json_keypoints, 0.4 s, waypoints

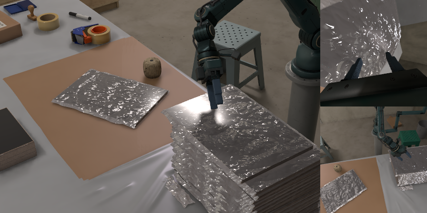R 541 109 276, 30 65 -70, 29 64 71, 68. Camera 1391 1111 1198, -44 -68 -58, -82 57 -4
{"arm": {"points": [505.7, 31.4, 360.7, 528.6, 80.7, 245.0, 554.0, 137.3, 307.7]}}

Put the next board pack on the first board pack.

{"arm": {"points": [498.3, -23.1, 366.4, 522.0, 25.4, 250.2, 547.7, 82.8, 314.0]}}
